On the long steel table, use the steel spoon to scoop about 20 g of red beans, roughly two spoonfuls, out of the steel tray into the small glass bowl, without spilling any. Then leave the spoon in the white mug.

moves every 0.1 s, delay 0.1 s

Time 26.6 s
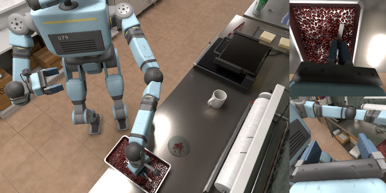C554 R404661397590507543542505410094e312732423 L498740314521596480430500428009e512686420

L515493502500503500500
L518492503500504500500
L523492504500505501500
L527492504500506501500
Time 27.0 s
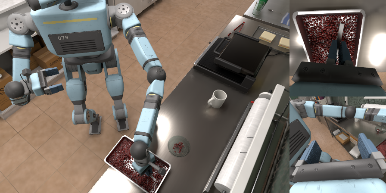C554 R404661397590507543542505410094e312732423 L505737315520596479427500432009e516685422

L531493505500507500500
L532495506500508500500
L532497506500508500500
L533498506500507500500
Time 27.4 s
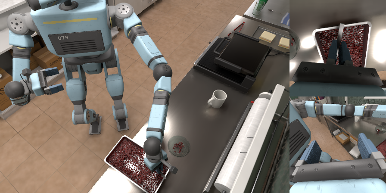C554 R404661397590507543542505410094e312732423 L518734317517596477420500440009e525684426

L533499506500507500500
L533501506500507500500
L532502506500507500500
L532502507500508500500
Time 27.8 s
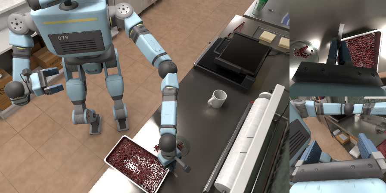C554 R404661397590507543542505410094e312732423 L533734319514596475414500450009e531683430

L530503507500507500500
L529503507500506500500
L524504505500506500500
L520504504500505499500
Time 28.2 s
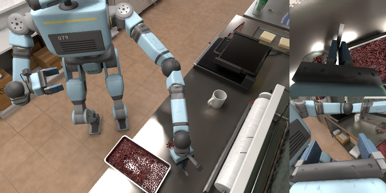C554 R404661397590507543542505410094e312732423 L546735322511596474409500459009e536683434

L515504504500503499500
L511502503499502501500
L504499501494503503500
L499496500489503505500
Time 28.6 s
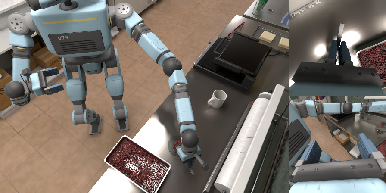C554 R404661397590507543542505410094e312732423 L554737324510596472406499465009e537683435

L497494500487502507500
L497492500485503508500
L497492501484503508500
L498493502485503508500
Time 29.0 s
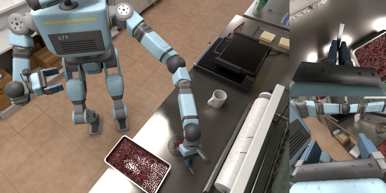C554 R404661397590507543542505410094e312732423 L553734324499589454406484471009e545686444

L498494502485503508500
L498494502485503508500
L498494503485503508500
L498494504486504508500
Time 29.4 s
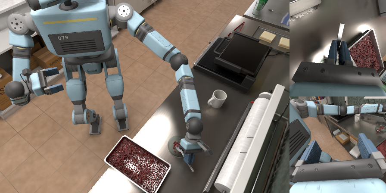C554 R404661397590507543542505410094e312732423 L552731324487575435408467481009e550692454

L498494504487506509500
L498494503487508509500
L498495503488508509500
L497496504489508509500
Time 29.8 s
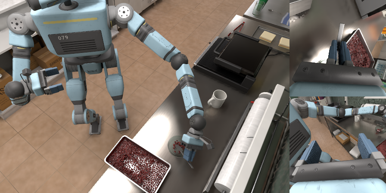C554 R404661397590507543542505410094e312732423 L551728326471557423412452497009e551698461

L497495504488509509500
L497495504488509509500
L498496504489509509500
L499496504489509509500
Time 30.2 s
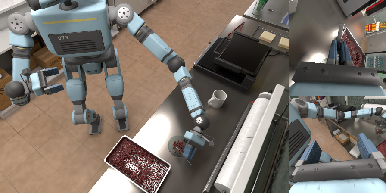C554 R404661397590507543542505410094e312732423 L550726328454538419421442518009e548705462

L499496505488509509500
L499496506488509509500
L500497506489509509500
L500497505491508508500
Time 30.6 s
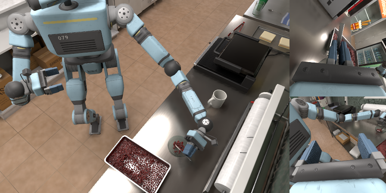C554 R404661397590507543542505410094e312732423 L549724330439516422434436539009e542710460

L499498502495504504500
L500499500498501501500
L500499500
hold
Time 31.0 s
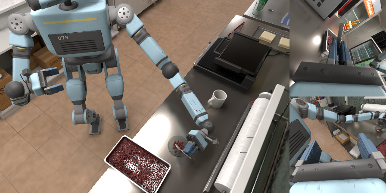C554 R404661397590507543542505410094e312732423 L549724332433504426442436550009e539711456

hold
hold
hold
R500498500 L500498500
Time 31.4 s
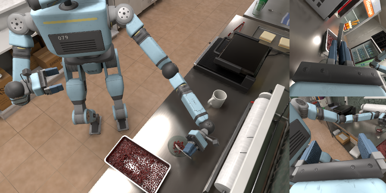C554 R404661397590507543542505410094e312732423 L549724332433504426442436550009e539711456

R500494500e501495500 L500494500e499495500
R500488500e501488501 L500488500e499488499
R500482501e500482501 L500482501e499482500
R500477501e500478499 L500477501e500479501
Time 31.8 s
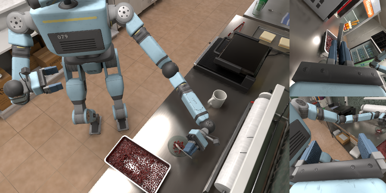C554 R404658397590507543542505410094e313729423 L550721331433504426442436550009e539708456

R500473500e501476496 L499473500e502478501
R500476500e500478497 L500476500e501479501
R500480500e500480500 L500480500e500480500
R500481500e500480501 L500481500e500480499
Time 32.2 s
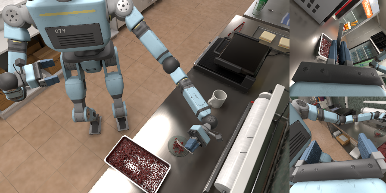C554 R404647397590507543542505410094e313719422 L550710332433504426442436549009e539699457

R500480500e500480500 L499480500e500479499
R500480500e500480500 L499480500e500479500
R500479500e500479500 L500479500e500479500
R500480500e500479500 L501479500e500479499
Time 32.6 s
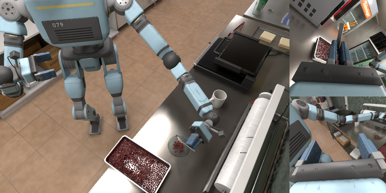C554 R404638397590507543542505410094e313710422 L549701332433504426442436550009e539690457

R500480500e500480500 L500480500e500480499
R499480500e500480500 L499480500e500480500
R499480500e500480500 L500480500e500480500
R500481500e500481501 L500481500e500480499
